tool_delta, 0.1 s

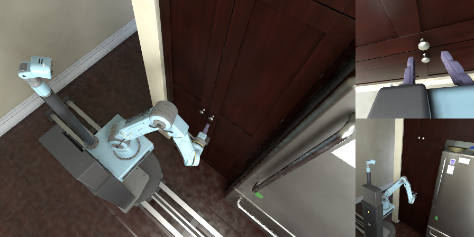R 152 1146 534, 47 0 88, -1 100 1, 50. Base. Camera 2069, -1 89 45, 100 1 0

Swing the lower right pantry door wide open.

R500500507500500500500
